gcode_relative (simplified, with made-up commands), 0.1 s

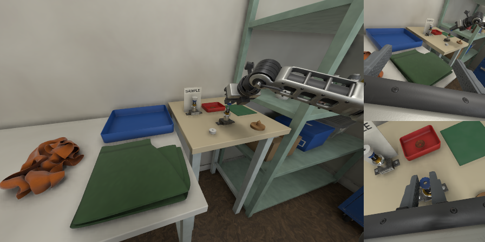R 526 -417 112, 73 -21 -65, -28 -96 0, 19. L 290 257 183, 64 -76 -7, -76 -65 2, 110. Base. Camera 125 -33 299, 81 -32 -49, -36 -93 0

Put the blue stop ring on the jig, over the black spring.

T1 G91 G1 X0.0 Y0.1 Z-2.1 A0.0 B0.0 C0.0 S0.0
